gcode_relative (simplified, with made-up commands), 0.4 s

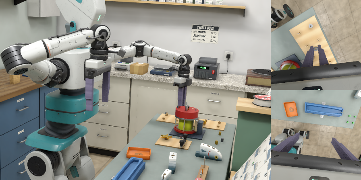R 320 -340 271, 0 0 -100, 0 -100 0, 128. L 478 451 86, 0 0 -100, 31 95 0, 17. Base. Camera 877 -1584 654, -31 92 -23, 94 33 5

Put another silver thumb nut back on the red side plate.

T2 G91 G1 X20.9 Y-46.6 Z38.4 A-0.3 B0.3 C46.3 S8.4
